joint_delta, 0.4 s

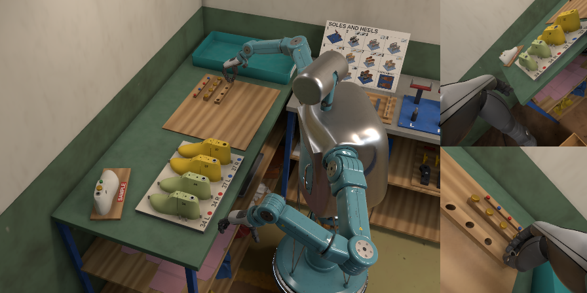R joints 89 99 -101 64 113 -35 -16, 357 -761 849, 0 1 -100, 88 -47 -1, 7, tips 16 36 124, 24 57 125, 6 60 125. L joints 32 79 -3 121 89 -74 4, 450 349 997, 0 0 -100, -87 50 0, 96, tips 15 12 123, 21 -106 124, 4 -106 125. Torso joints 236. Base. Camera 570 1283 2246, -5 -74 -67, -100 10 -3

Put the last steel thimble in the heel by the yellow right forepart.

R506538665543374354571493t500510497i499497499m500494498 Lt500500500i500500500m500500500 B500500500
